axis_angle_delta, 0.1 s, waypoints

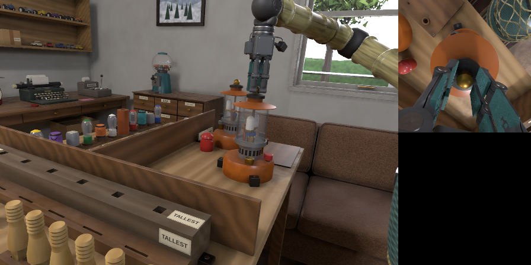R 598 -35 288, 0 2 -100, -69 72 1, 31. Camera 170 702 358, 64 -72 -27, -73 -68 5

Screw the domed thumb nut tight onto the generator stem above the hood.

position: 0.0 0.0 0.0; rotation: 0.00 0.00 1.00 24.1; gripper: 0.0
